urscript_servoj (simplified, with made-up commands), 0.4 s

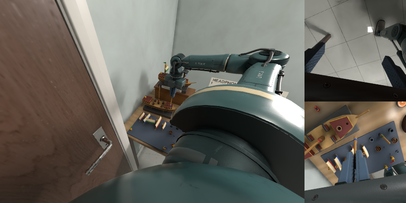R joints 55 100 -64 104 -86 80 -86, 322 -527 232, 0 1 -100, -100 -2 0, 5. L joints 81 132 -135 136 51 -53 15, 76 426 76, -1 1 -100, -1 -100 -1, 110. Torso joints 486. Base. Head -49 41. Camera 85 -64 622, 49 -57 -66, -75 -66 0
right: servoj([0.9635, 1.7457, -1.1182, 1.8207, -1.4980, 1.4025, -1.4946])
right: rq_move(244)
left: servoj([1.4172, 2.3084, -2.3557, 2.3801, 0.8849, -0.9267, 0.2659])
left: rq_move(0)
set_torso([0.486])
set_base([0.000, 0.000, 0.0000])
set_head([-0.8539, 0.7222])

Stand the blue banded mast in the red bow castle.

right: servoj([0.9916, 1.6007, -1.0208, 1.5885, -1.5549, 1.5358, -1.6135])
right: rq_move(255)
left: servoj([1.4168, 2.3094, -2.3561, 2.3794, 0.8847, -0.9253, 0.2647])
